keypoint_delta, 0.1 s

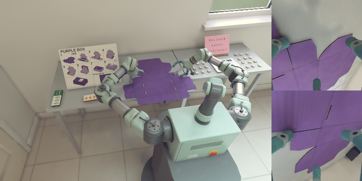R 314 875 1053, -63 77 11, -76 -64 12, 99, tips 0 -56 147, 50 29 147, -50 29 147. L -27 878 1022, 10 86 49, -64 -32 70, 115, tips 0 66 147, 54 -32 147, -58 -33 146. Base. Camera 1724, -1 72 70, 100 2 0

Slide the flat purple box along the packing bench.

R505502474502504493493497483t500493500i500500500m500500500 L493502475541508506525493469t500500500i508493498m500500500 B500500500
